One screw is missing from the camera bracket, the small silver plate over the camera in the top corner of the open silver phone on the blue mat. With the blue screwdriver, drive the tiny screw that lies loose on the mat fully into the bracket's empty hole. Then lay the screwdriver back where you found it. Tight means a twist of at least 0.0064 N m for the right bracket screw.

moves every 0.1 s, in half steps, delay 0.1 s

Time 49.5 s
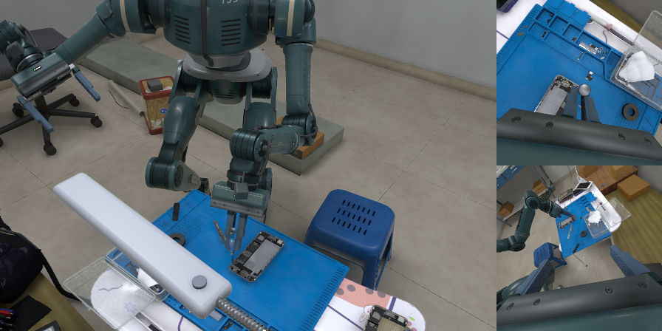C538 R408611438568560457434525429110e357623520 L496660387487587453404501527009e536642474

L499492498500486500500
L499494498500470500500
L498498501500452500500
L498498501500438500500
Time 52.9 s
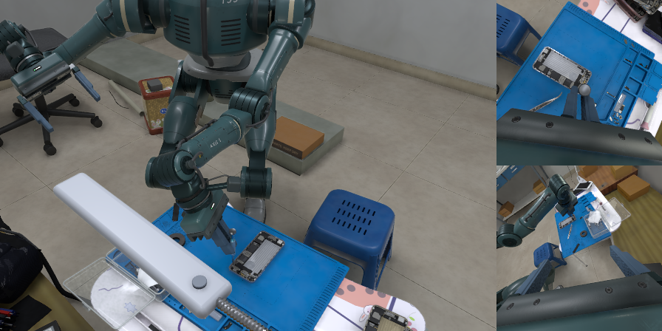C538 R408611438568560457434525429110e357623520 L495660386548587488473501404009e503618460

L500502500500514500500
L501502502500518500500
L501502502500524500500
L500502500500528500500e520532513
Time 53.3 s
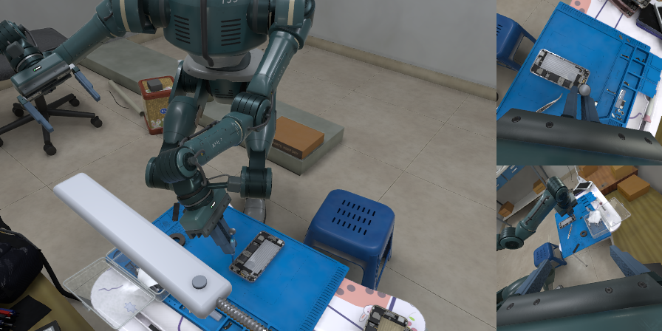C538 R408611438568560457434525429110e357623520 L495660386546587482462501408009e504622462

L500502500501528502500
L502502499501528502500
L501502502500530500500
L502502499500532500500
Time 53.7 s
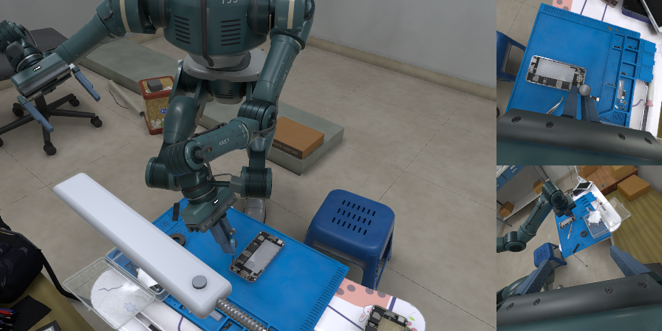C538 R408611438568560457434525429110e357623520 L495660386541587473444501417009e508628465

L500502500502534499500
L502502499502534499500
L501502502500536500500
L501502502500536500500
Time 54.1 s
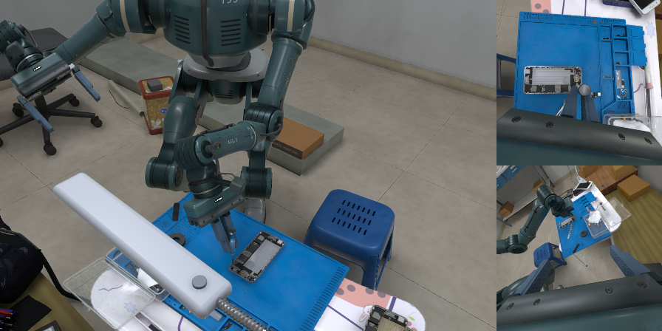C538 R408611438568560457434525429110e357623520 L496660386534587464425501433009e512634468

L500502500500538500500
L502502499500540500500
L502502499500542500500
L502502499500544500500
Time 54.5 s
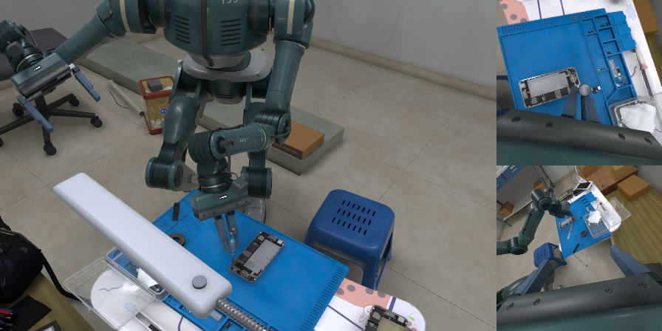C538 R408611438568560457434525429110e357623520 L496660387522587456410501457009e518638471

L502500499502546499500
L502500499502546499500
L502500499500548500500
L502500499500548500500
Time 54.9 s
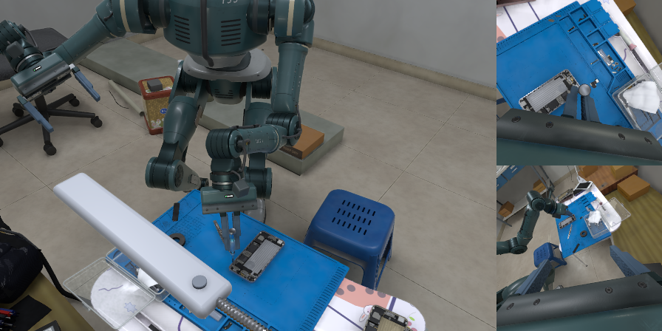C538 R408611438568560457434525429110e357623520 L496660387507587452401502488009e526641473

L502500499501544502500
L499502498501540502500e537498498
L500502500500532500500
L502502499500524500500
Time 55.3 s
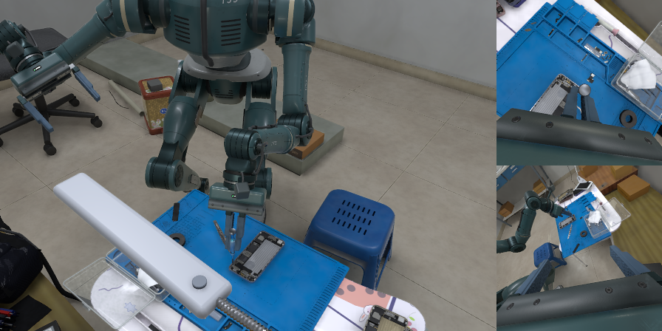C538 R408611438568560457434525429110e357623520 L496660386491587452402501520009e533642474

L500500500500512500500
hold
hold
hold
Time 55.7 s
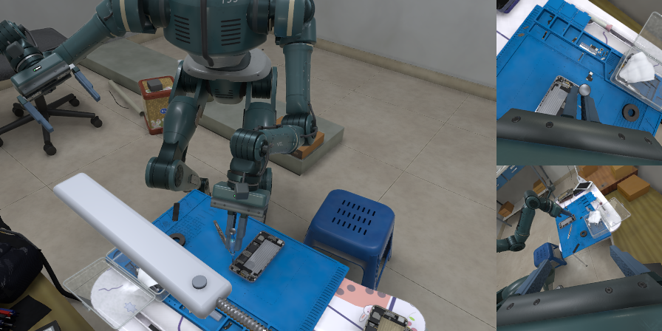C538 R408611438568560457434525429110e357623520 L496660386488587453404501527009e536642473

hold
L500500500500508500500
L502500499500518500500
L502500499500530500500
L501500498500538500500
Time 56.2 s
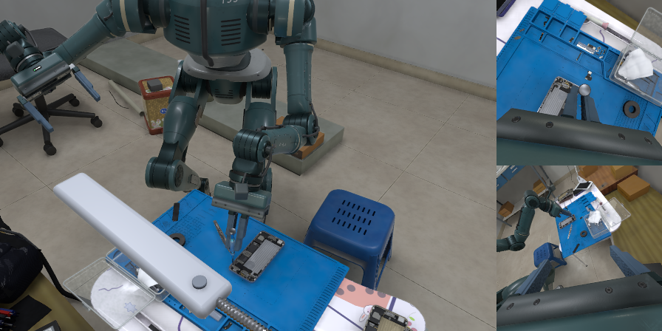C538 R408611438568560457434525429110e357623520 L496660386484587454406501535009e537642473

L501500498500544500500
L502500499500546500500
L500500500501548502500
L502500499501548502500
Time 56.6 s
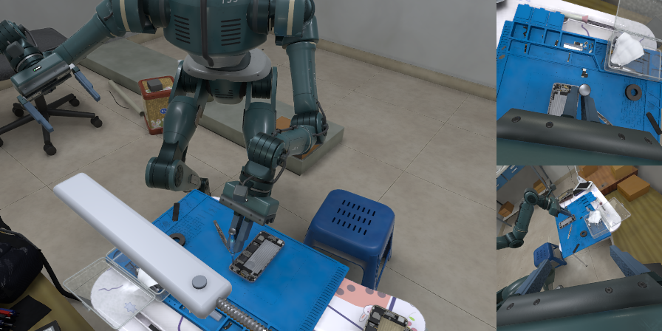C538 R408611438568560457434525429110e357623520 L496660386470587461422501563009e542639471

L502500499500548500500
L500500500500548500500
L500500500500550500500
L502500499500550500500
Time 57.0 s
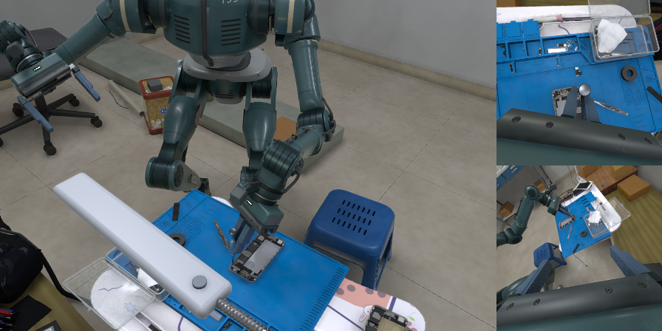C538 R408611438568560457434525429110e357623520 L496660386458587475448500586009e546635467

L501500498500548500500
L499500498500548500500
L500500500498546501500
L500500500498544501500
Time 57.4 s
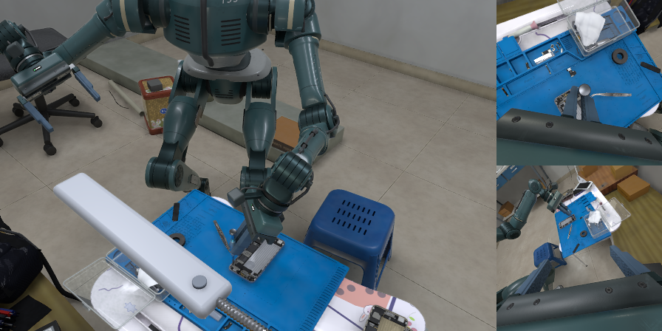C538 R408611438568560457434525429110e357623520 L497660386452587491481500598009e546629462

L500500500500542500500
L499500498499540498500
L499500498499536498500
L500500500500532500500
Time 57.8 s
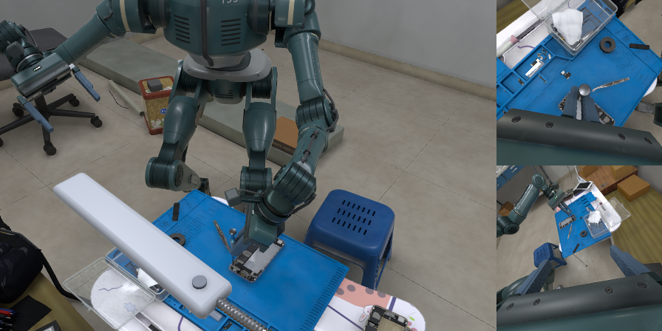C538 R408611438568560457434525429110e357623520 L497660386451587505511500599009e543622456

L500500500500524500500
L500500500498516501500
hold
L500500500500502500500
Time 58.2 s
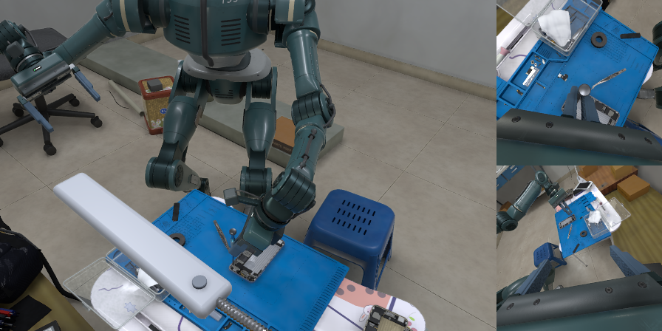C538 R408611438568560457434525429110e357623520 L497660386452587512525500597009e540616452

hold
hold
hold
L500496500
L500494500500498500500
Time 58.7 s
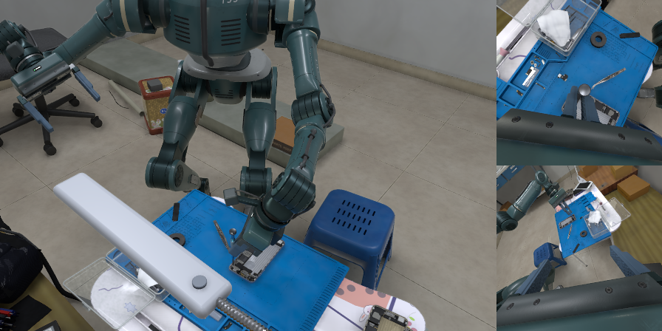C538 R408611438568560457434525429110e357623520 L497660386453587513526500596009e540616452

L500492500500484500500
L501492502500466500500
L501494502500442500500
L501498502500422500500
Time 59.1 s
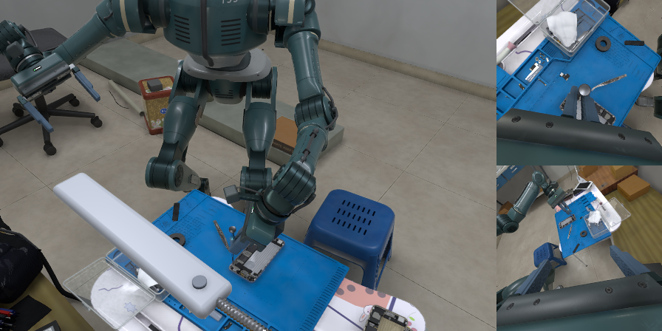C538 R408611438568560457434525429110e357623520 L497659386452587507515501599009e542620454

L498500501500406500500
L498500501502398499500
L498498501501394502500e484554550
L496500501501392502500
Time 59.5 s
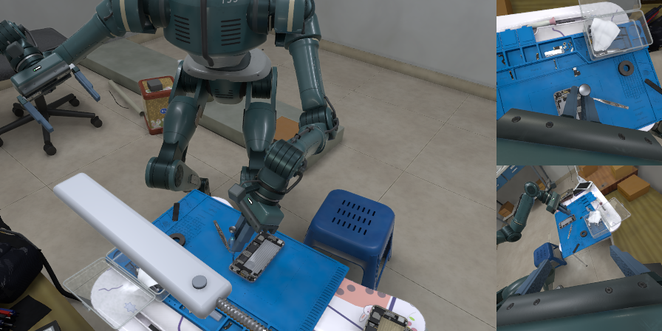C538 R408611438568560457434525429110e357623520 L497658386460588473446501584009e547633465

L496500501500390500500
L499500502500390500500
L499500502500392500500
L498502501500392500500
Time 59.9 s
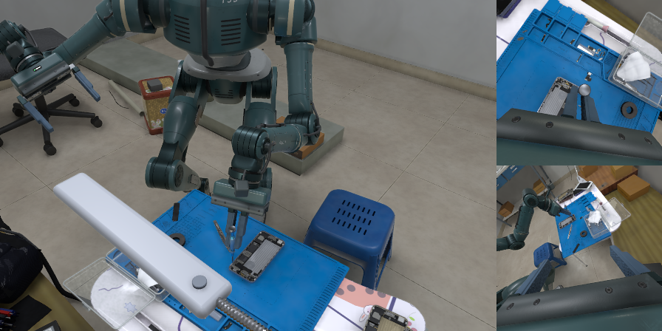C538 R408611438568560457434525429110e357623520 L496658386486587453405501531009e538640472

L498500499499390498500
L498500501499390498500
L498498501500392500500
L500500500500398500500
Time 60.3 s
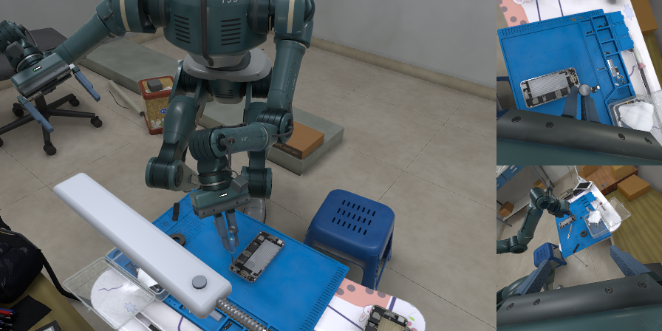C538 R408611438568560457434525429110e357623520 L495659387527587459415501447009e520638470

L499500498500410500500
L499502498499426498500
L499502498500446500500
L502504499500462500500
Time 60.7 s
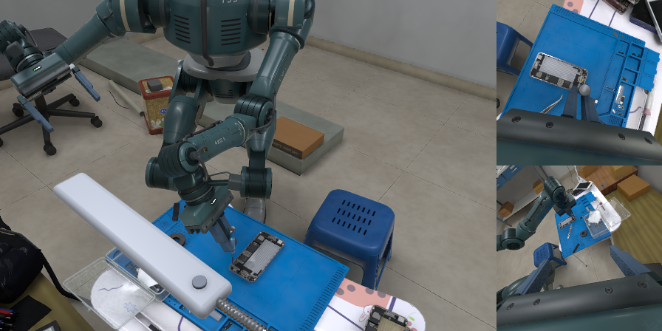C538 R408611438568560457433525429110e357623520 L495659386546587482461502408009e506624463

L502504499500480500500
L499504498
L499506498
L500506500
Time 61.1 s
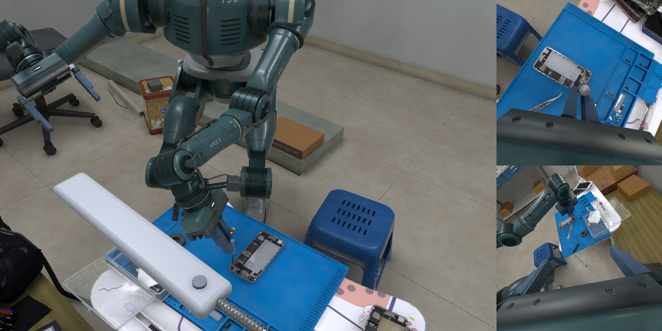C538 R408611438568560457434525429110e357623520 L495659386548587488473502404009e503618460

hold
hold
L500502500500502500500
L500502500500506500500
L500502500500512500500
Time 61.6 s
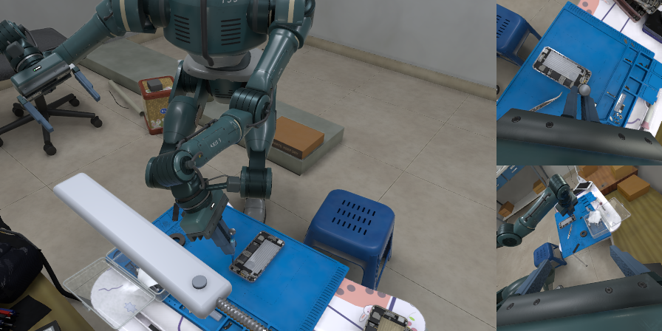C538 R408611438568560457434525429110e357623520 L495660386548587487472501404009e503618460

L500502500500516500500
L501502502501520502500
L501502502501524502500
L502502501500528500500
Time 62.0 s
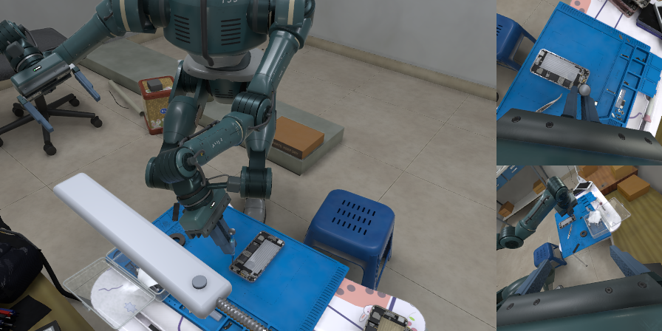C538 R408611438568560457434525429110e357623520 L495660386546587482462501408009e505622462

L502502499500530500500
L502502499500532500500e526530514
L500502500500534500500
L500502500500536500500
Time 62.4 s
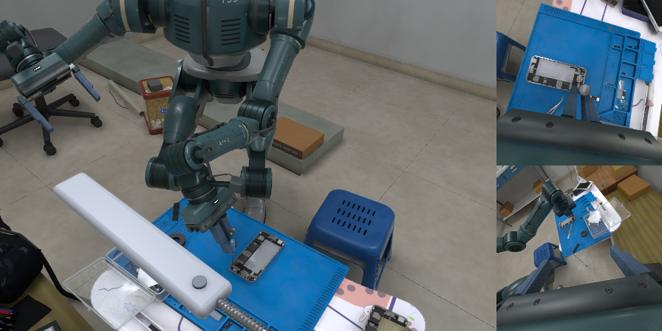C538 R408611438568560457434525429110e357623520 L495660386541587473443501418009e509629466

L500502500500538500500
L502502499500538500500
L502502499500540500500
L502502501502542499500
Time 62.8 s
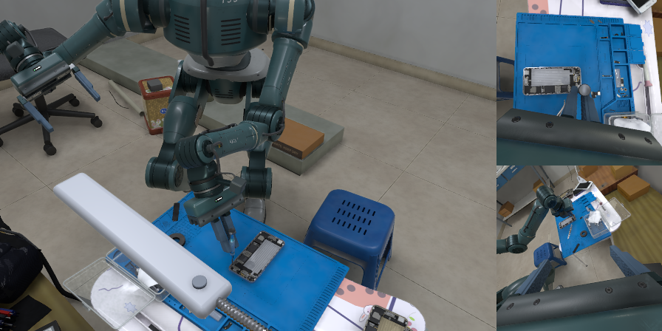C538 R408611438568560457434525429110e357623520 L495660386532587463424501436009e514635469

L502502501502544499500
L502502499500546500500
L500502500500548500500
L500500500500550500500
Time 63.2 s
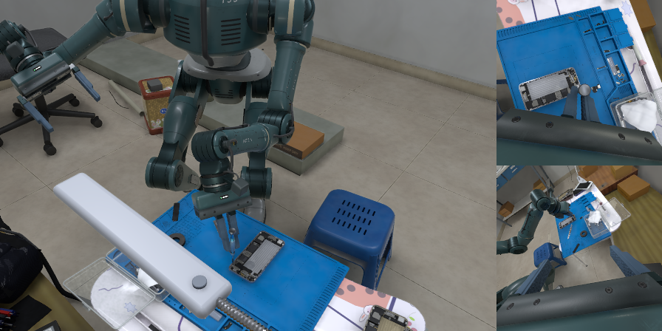C538 R408611438568560457434525429110e357623520 L496660387519587455407501463009e521639472

L502500499500552500500
L504500499500554500500
L502500499500556500500
L502500499501556502500
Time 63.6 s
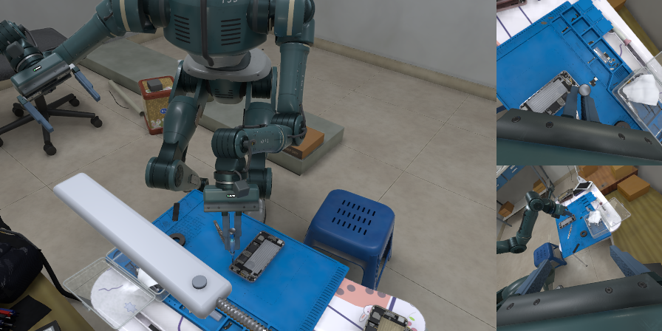C538 R408611438568560457434525429110e357623520 L496660387504587451400501494009e530642474

L501500498501556502500
L501500498500554500500
L500500500500554500500
L502500499500552500500
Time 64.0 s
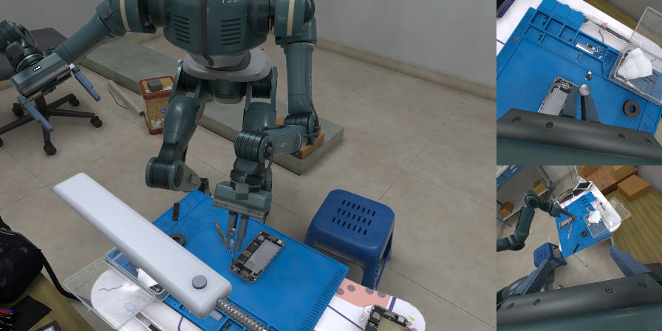C538 R408611438568560457434525429110e357623520 L496660386482587454408501538009e539641473

L502500499500552500500
L502500499500550500500
L500500500500550500500
L501500498500550500500
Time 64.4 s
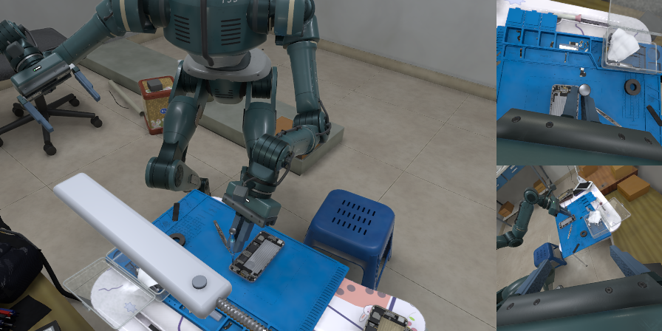C538 R408611438568560457434525429110e357623520 L497660386466587464428500570009e545638470

L499500498500550500500
L502500499500550500500
L500500500500550500500
L500500500500550500500
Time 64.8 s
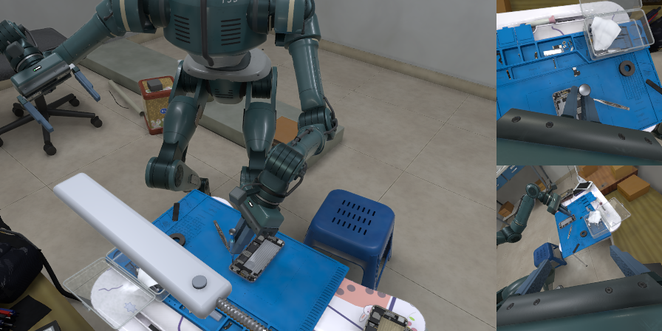C538 R408611438568560457434525429110e357623520 L497660386456587479457500590009e547633465

L500500500500550500500
L499500498498548501500
L499500498498544501500
L500500500499540498500
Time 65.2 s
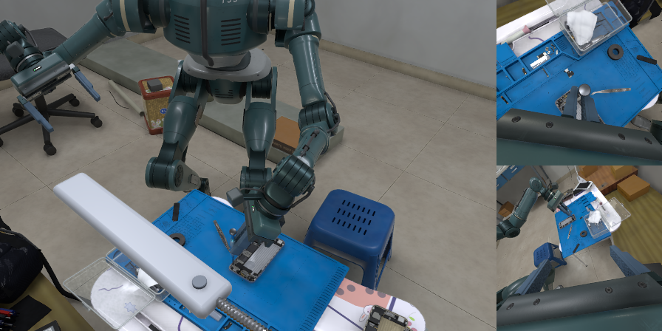C538 R408611438568560457434525429110e357623520 L497660386451587494487500599009e545626459

L502500499499534498500
L499500498500528500500
L499500498500524500500
L500500500500518500500
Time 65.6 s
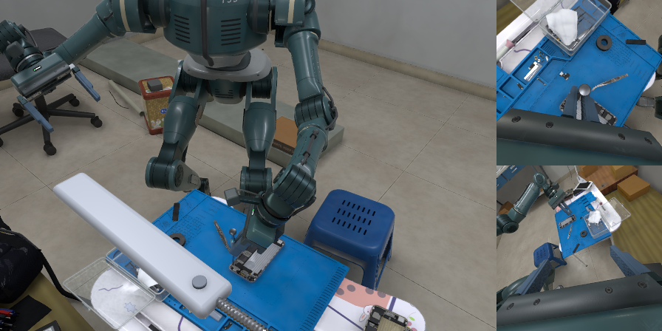C538 R408611438568560457434525429110e357623520 L497660386451587508517500599009e542619454

L500500500500512500500
L500498500
L500494500500500500500
L500490500500484500500
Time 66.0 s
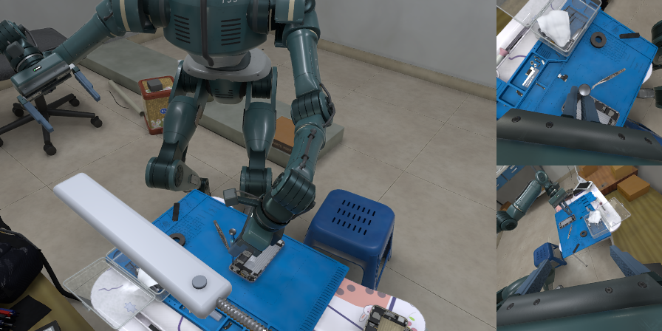C538 R408611438568560457434525429110e357623520 L497660386452587513527500596009e540615452

L501490502500464500500
L501496502500442500500
L501498502500424500500
L498500501500408500500
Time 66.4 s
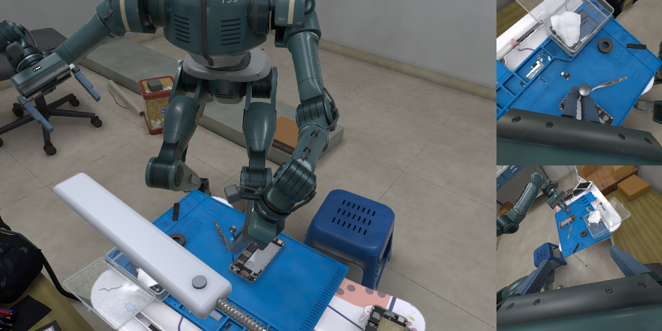C538 R408611438568560457434525429110e357623520 L497658386451587505510500600009e544622456

L498500501500398500500
L498500501500394500500
L498498501500392500500
L497500503501392502500
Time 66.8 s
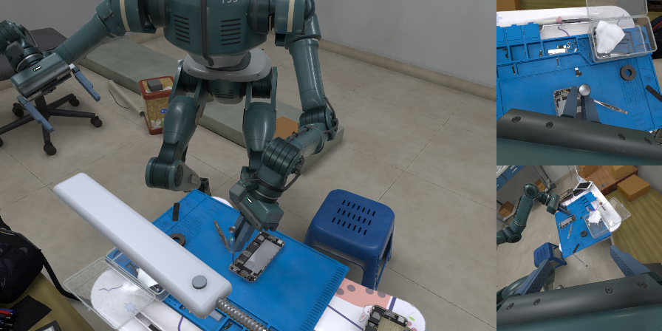C538 R408611438568560457434525429110e357623520 L497658386462587469438501579009e547635468

L497500503500392500500
L498500501502392499500
L498500501500392500500
L498500501500392500500
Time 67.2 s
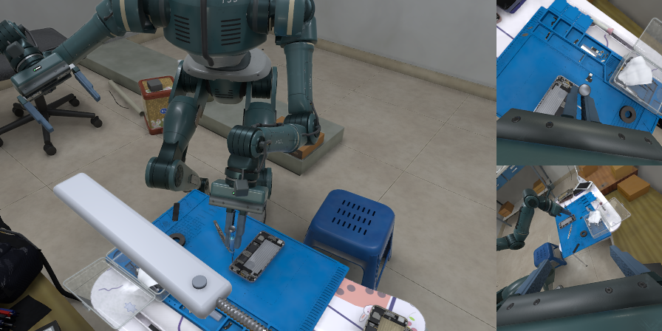C538 R408611438568560457434525429110e357623520 L496658386494587452401501513009e536640472

L498500501499392498500
L499500498499392498500
L500500500499396498500
L500500500500408500500
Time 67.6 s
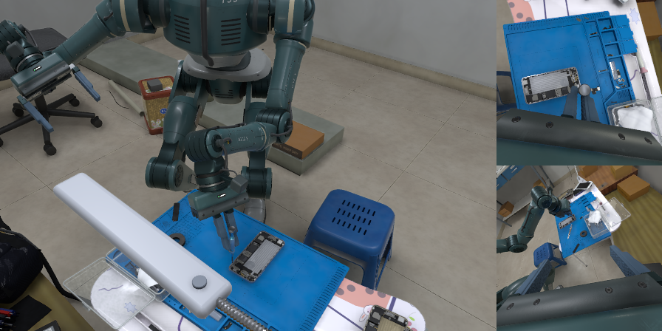C538 R408611438568560457434525429110e357623520 L496659387530587461420501440009e517635468

L499502498498424501500
L499504498498442501500
L499504498500460500500
L499502498500480500500
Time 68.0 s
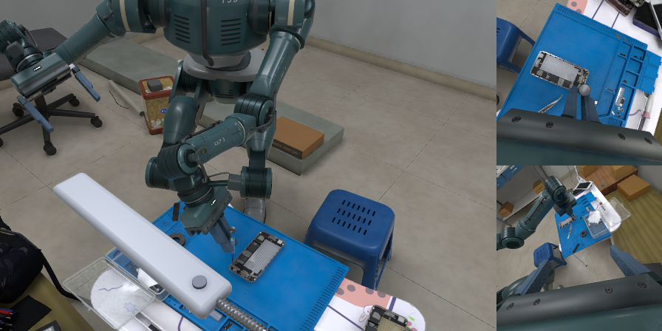C538 R408611438568560457433525430110e357623520 L495659386546587481460501408009e505621461

L502504499
L500506500
L502506499
L500504500
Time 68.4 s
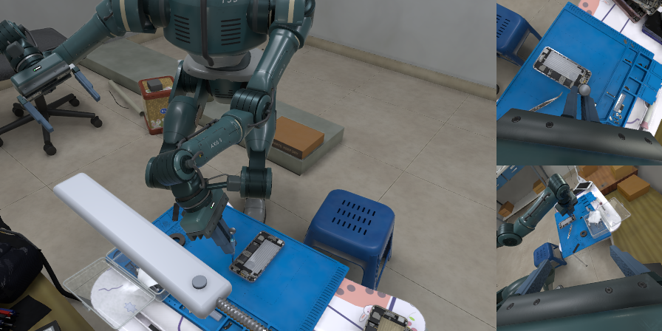C538 R408611438568560457434525429110e357623520 L495660386548587487473501404009e504618460

hold
hold
L500502500500504500500
L500502500500508500500
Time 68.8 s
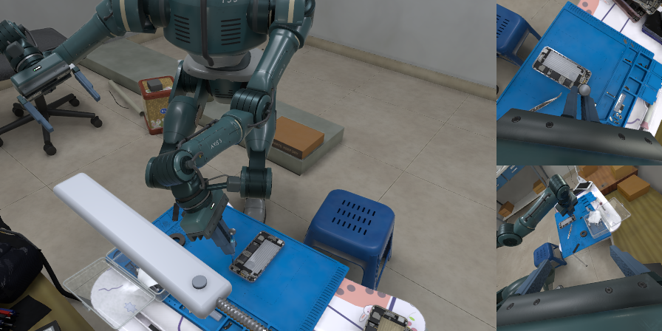C538 R408611438568560457434525429110e357623520 L495660386548587487472501404009e504618460

L500502500501512502500
L502502501501516502500
L502502501500522500500
L501502502502526499500
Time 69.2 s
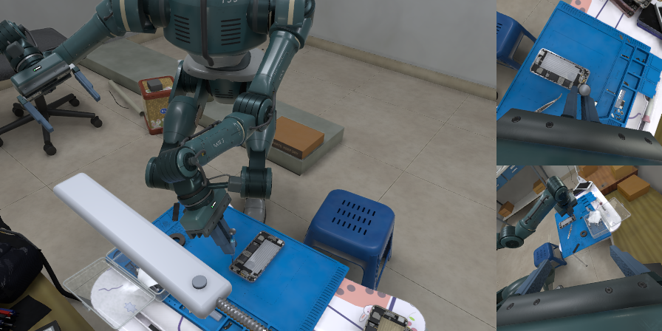C538 R408611438568560457434525429110e357623520 L495660386546587482463501407009e505621461

L500502500502532499500
L500502500500534500500
L502502499500536500500
L500502500500540500500
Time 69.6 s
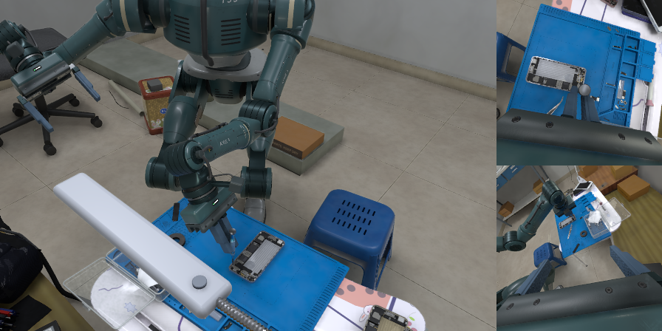C538 R408611438568560457434525429110e357623520 L495660386541587472443501418009e509628465

L502502501500542500500
L501502502500542500500
L502502499500544500500
L500502500500548500500e542524511
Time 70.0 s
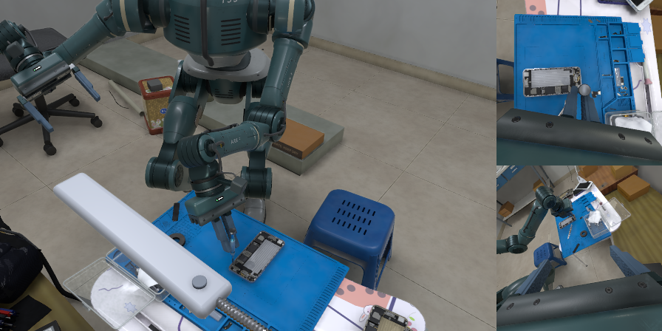C538 R408611438568560457434525429110e357623520 L496660387531587462421501438009e514635469

L500500500500550500500
L502500499502552499500
L502500499502556499500
L502500499500558500500
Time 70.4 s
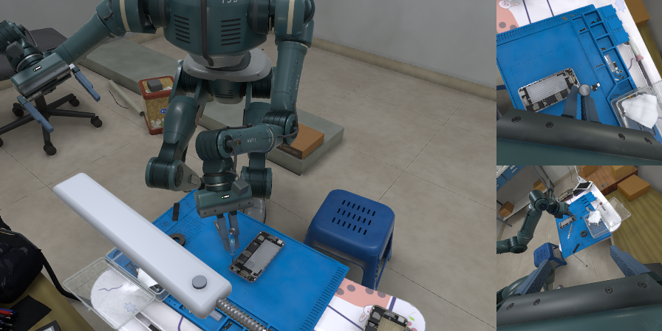C538 R408611438568560457434525429110e357623520 L496660387518587454406501466009e523639471

L502500499500560500500
L502500499500560500500
L502500499501562502500
L502500499501562502500
